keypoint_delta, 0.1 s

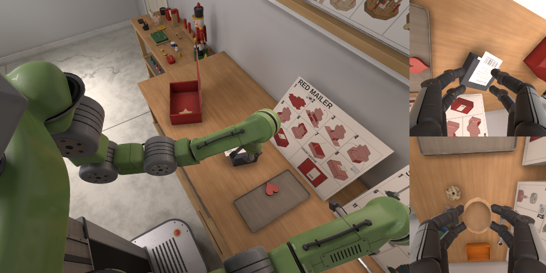R 364 719 105, 0 100 0, 88 0 47, 46, tips 19 -31 146, 18 31 147, -18 30 146, -18 -29 146. L 119 702 425, -8 95 30, -64 -28 72, 46, tips 18 31 147, 18 -31 147, -18 -31 147, -18 31 147. Base. Camera 870, -3 82 57, 100 4 0

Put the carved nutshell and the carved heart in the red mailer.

R500500500513500507487500493t500509498i500484496m500485496r500514497 L538526474508516469496500466t500499500i500500500m500501500r500500500 B500500500
